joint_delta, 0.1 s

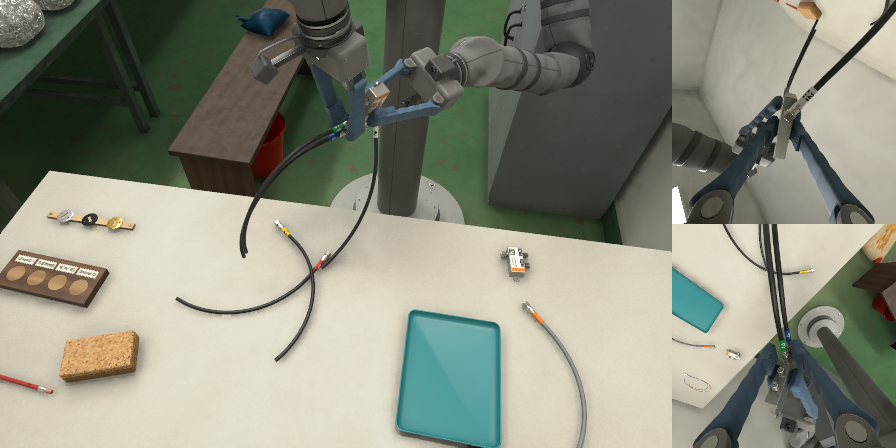R joints 90 5 -60 39 133 -145 -48, 665 -78 276, -13 11 -98, -65 -76 0, 22. L joints 30 19 -41 109 16 -25 54, 636 -46 284, 75 -65 13, 64 67 -38, 16. Camera 1228 13 753, -61 -13 -78, -16 99 -4

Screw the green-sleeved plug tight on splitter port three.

R499503499506503499504478 L499500500500498502499484
